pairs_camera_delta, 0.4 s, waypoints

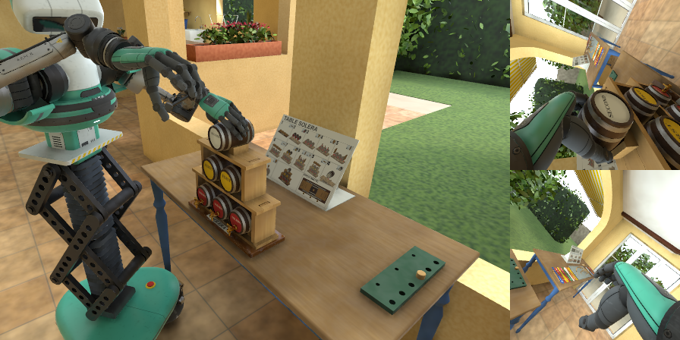R -137 -125 611, 48 87 14, 80 -37 -47, 80, tips 15 0 124, 21 95 126, 4 94 125, -12 95 121, -28 95 107. L -79 -121 1064, 46 65 60, -63 -24 74, 94, tips 15 8 124, 21 -101 125, 4 -102 126, -12 -101 122, -27 -92 108. Base. Camera 712, 2 -90 -44

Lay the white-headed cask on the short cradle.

R: position x=+0 y=+0 z=+0 grip=-1 index index_x=+0 index_y=+1 index_z=+0 middle middle_x=+0 middle_y=-1 middle_z=+0 ring ring_x=+0 ring_y=+0 ring_z=+0 little little_x=+0 little_y=+0 little_z=+0 | L: position x=-3 y=-7 z=-6 rotation rx=+0.1 ry=+0.0 rz=+0.0 grip=-16 thumb thumb_x=+1 thumb_y=-5 thumb_z=+1 index index_x=+0 index_y=+4 index_z=+1 middle middle_x=+0 middle_y=+0 middle_z=+0 ring ring_x=+0 ring_y=+0 ring_z=+0 little little_x=+0 little_y=-2 little_z=+0 | base forward=+0 left=+0 turn_left=+0.0
